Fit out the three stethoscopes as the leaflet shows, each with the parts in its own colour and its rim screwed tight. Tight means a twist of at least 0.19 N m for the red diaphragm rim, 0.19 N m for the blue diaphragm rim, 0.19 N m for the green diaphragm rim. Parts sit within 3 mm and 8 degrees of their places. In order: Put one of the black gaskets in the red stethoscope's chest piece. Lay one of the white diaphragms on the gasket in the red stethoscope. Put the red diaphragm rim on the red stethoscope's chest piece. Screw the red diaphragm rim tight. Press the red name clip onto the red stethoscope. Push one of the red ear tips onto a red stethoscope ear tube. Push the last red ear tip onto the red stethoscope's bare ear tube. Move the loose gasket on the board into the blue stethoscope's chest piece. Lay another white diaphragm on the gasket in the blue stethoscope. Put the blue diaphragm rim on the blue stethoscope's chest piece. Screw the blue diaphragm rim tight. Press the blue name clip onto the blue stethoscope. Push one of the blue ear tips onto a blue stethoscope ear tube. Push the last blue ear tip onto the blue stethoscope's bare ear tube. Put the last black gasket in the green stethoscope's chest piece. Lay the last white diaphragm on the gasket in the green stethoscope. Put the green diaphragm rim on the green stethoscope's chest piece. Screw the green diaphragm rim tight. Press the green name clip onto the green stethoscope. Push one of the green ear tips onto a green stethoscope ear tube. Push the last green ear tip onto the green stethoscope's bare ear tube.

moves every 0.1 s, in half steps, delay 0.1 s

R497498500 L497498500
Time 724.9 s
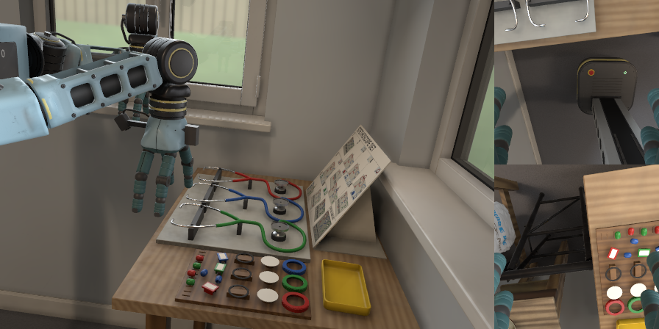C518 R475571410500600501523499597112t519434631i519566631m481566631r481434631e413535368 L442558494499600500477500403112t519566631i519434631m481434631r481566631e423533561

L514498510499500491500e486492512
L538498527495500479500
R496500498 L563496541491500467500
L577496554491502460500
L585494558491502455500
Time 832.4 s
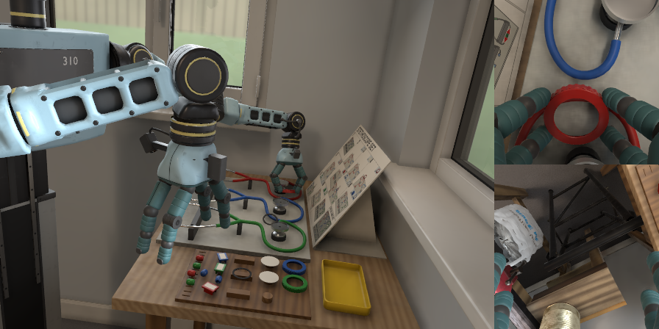C518 R488571376500600501556499583112t519434631i519566631m481566631r481434631e416535358 L546623562501595467401497488040t519528631i519471631m481471631r481529631e477555548

hold
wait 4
L494496499
hold
L493496497
hold
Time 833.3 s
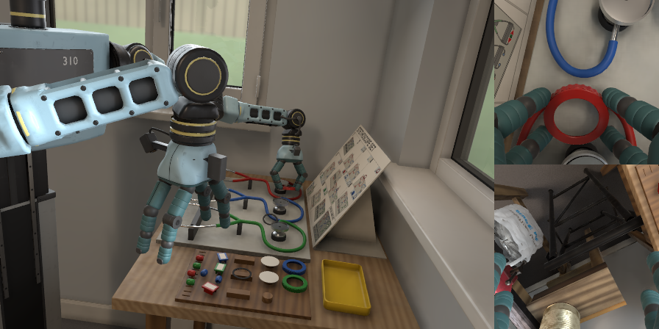C518 R488571376500600501556499583112t519434631i519566631m481566631r481434631e416535358 L546621562501595467401497488040t519528631i519471631m481471631r481529631e477555549

hold
hold
hold
L494492502503502498500
L495488506509506499500e492506503
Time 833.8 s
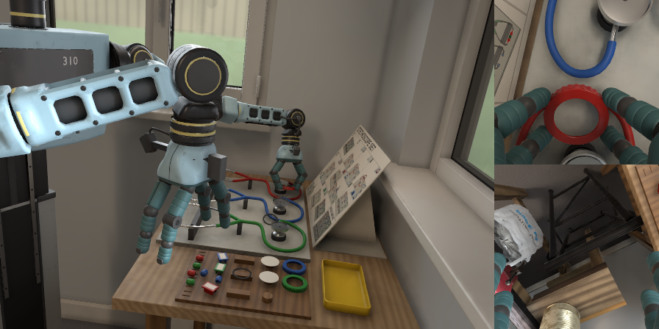C518 R488571376500600501556499583112t519434631i519566631m481566631r481434631e416535358 L546621562501595467401497488040t519528631i519471631m481471631r481529631e476555549

L492482510513510498500
L491478511519514499500
L489474512520516498500
L489472515522518499500
L488476521522518499500
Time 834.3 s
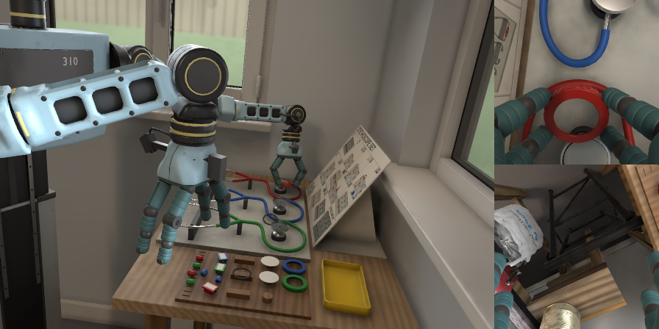C518 R488571376500600501556499583112t519434631i519566631m481566631r481434631e416535358 L545618565500597477400499496041t519528631i519471631m481472631r481528631e473556552

L487484526523516498500m500505499
L485492535523516498500
L483500541524516500500t499498500i500507499m500498501r500502501
L482510544523516501500t499500500i500506499m500497501r500504501
L484516543520516501500
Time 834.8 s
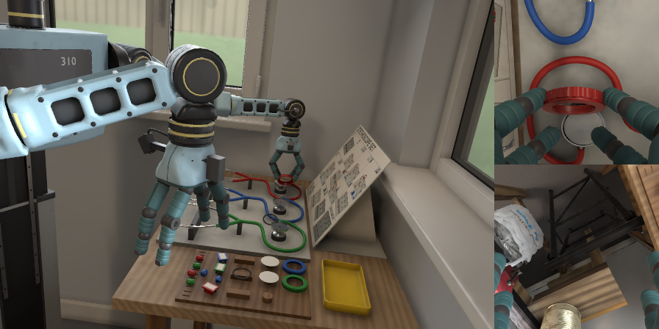C518 R488571376500600501556499583112t519434631i519566631m481566631r481434631e416535358 L543614570500600492400500507045t519528631i519467631m481477630r481521630e470554555

L488518535514510500500t500496499i500512499m500501500r500500499
L490514524510506500500t500493499i500514498m500503499r500497499
L492508513t500491499i500514498m500505499r500495499
Lt500491499i500513498
Lm500504500r500496500
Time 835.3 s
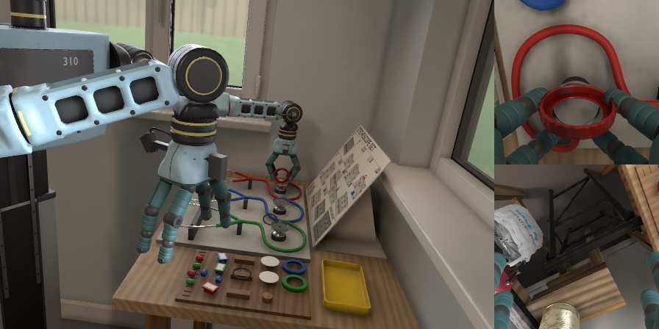C518 R489571377500600501556499583112t519434631i519566631m481566631r481434631e416535358 L542618577499600500401499513043t519529631i519471631m481479629r481521629e468554557

L496498501t500494499i500510498m500500501r500500501
Lt500496499i500507499m500496501r500504501
L497498500
Li500506499m500496500r500504500
Lm500497500r500503500
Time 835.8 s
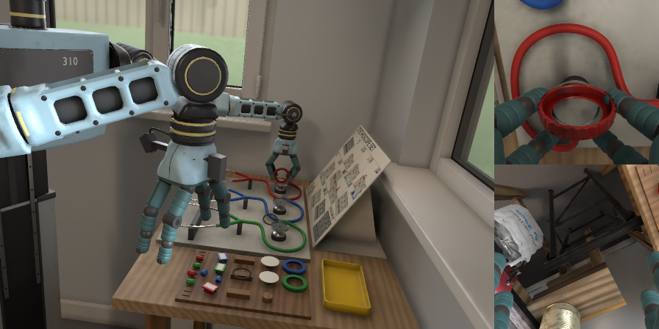C518 R488571377500600501556499583112t519434631i519566631m481566631r481434631e416535358 L542618577499600500401499513043t519529631i519470631m481478630r481522630e468554557

Li500507499m500499500r500501500
L497494500
L496492501
L497488510
L498488521
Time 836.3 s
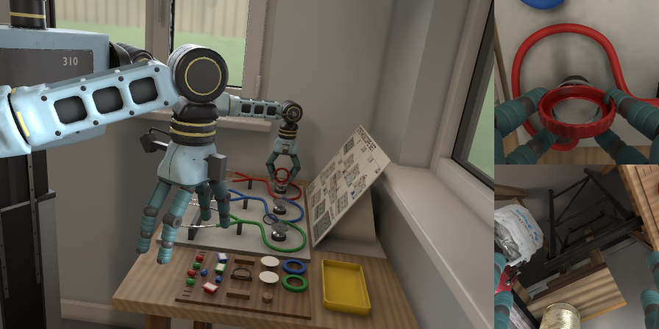C518 R488571376500600501556499583112t519434631i519566631m481566631r481434631e416535358 L542617577499600500401499513043t519529631i519470631m481476630r481524630e468554557

L502490540
L503494554
L505500560
L503502554t500496500i500506499
L499502537
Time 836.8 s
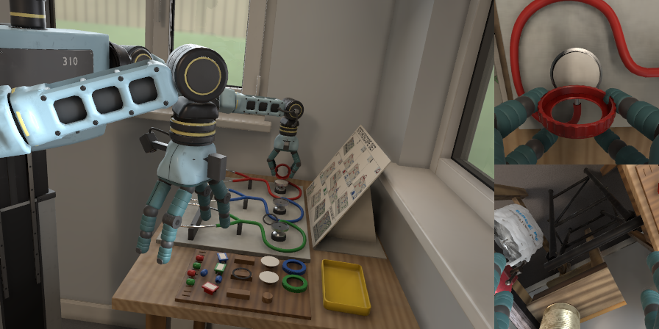C518 R488571376500600501556499583112t519434631i519566631m481566631r481434631e416536358 L543617585499600500401499513043t519529631i519470631m481476630r481524630e473550554

hold
L496498508
hold
hold
hold
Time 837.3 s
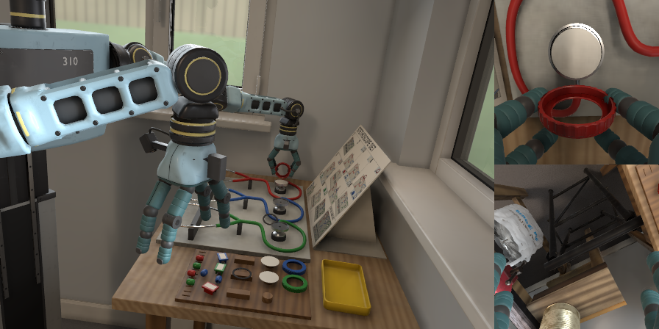C518 R488571376500600501556499583112t519434631i519566631m481566631r481434631e416536358 L543617589499600500401499513043t519529631i519470631m481476630r481524630e479548550

hold
L496502498
L495506496
L495510493
L495512493
L496508491
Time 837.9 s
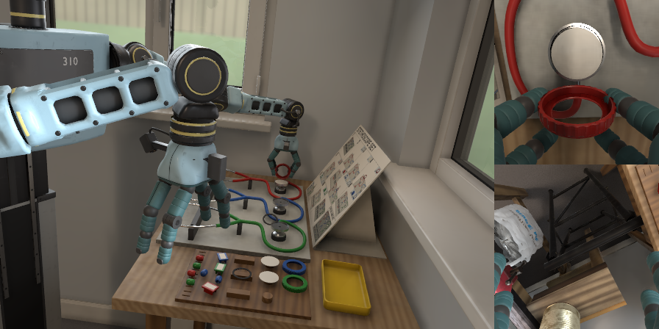C518 R488571376500600501556499583112t519434631i519566631m481566631r481434631e416536358 L543618589499600500401499513043t519529631i519470631m481476630r481524630e479548550

L495502489
L494498487
L492498489
L494500487
L494500487
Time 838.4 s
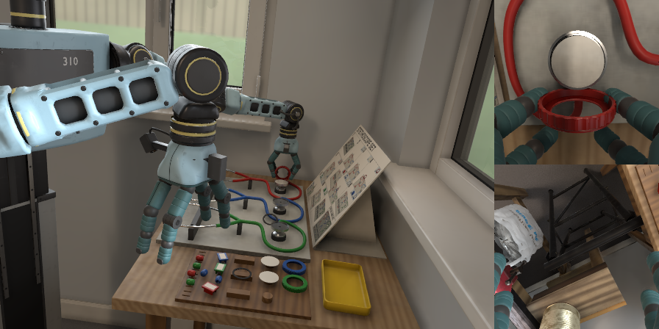C518 R488571376500600501556499583112t519434631i519566631m481566631r481434631e416536358 L543619587499600500401499513043t519529631i519470631m481476630r481524630e478549551

hold
hold
L495498496
hold
hold
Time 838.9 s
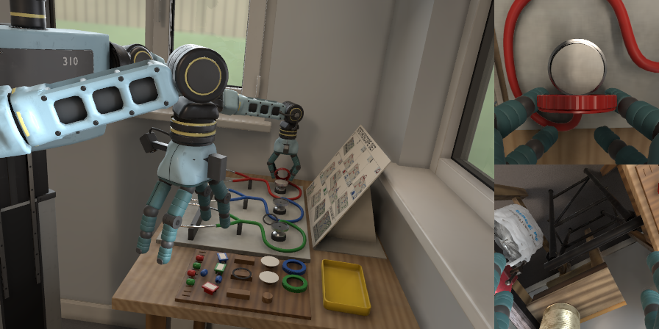C518 R488571376500600501556499583112t519434631i519566631m481566631r481434631e416536358 L543620586499600500401499513043t519529631i519470631m481476630r481524630e476550552

L495498496
L495500493
L494500492
L493502490
L493502493t500496499i499506499r500499500
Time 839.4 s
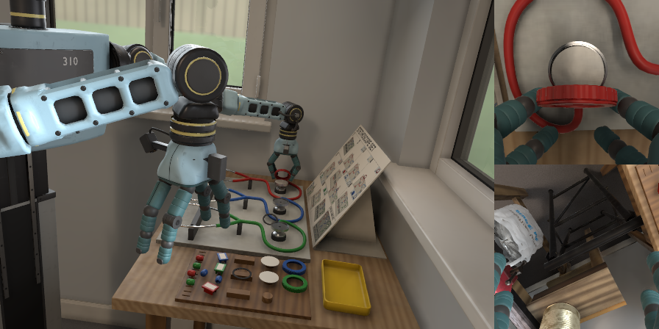C518 R488571376500600501556499583112t519434631i519566631m481566631r481434631e416536358 L543620586499600500401499513041t519528631i519471631m481476630r481524630e476550552

L493504493t500501500i500499501m500497501r500504501
hold
Li500497501
hold
hold
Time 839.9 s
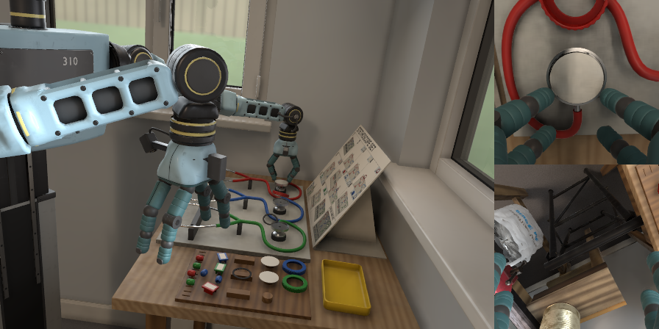C518 R488571376500600501556499583112t519434631i519566631m481566631r481434631e416535358 L543621585499600500401499513037t519527631i519474631m481474631r481527631e475551553

Li500499500
hold
L496488498t500512500i500486499m500488500r500512500
L496472498t500513500i500483499m500487500r500513500
L495454489i500487500
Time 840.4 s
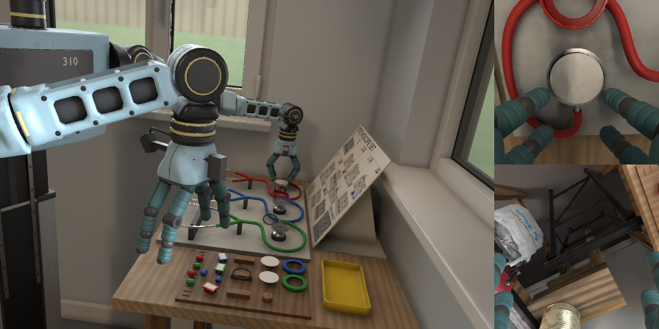C518 R488571376500600501556499583112t519434631i519566631m481566631r481434631e416536358 L543620585499600500401499513049t519532631i519467631m481469631r481532631e475551553

L493442476i500495500m500494500e473494524
L489442454i500501500
L487450429
L484462411
L483472402e469532507
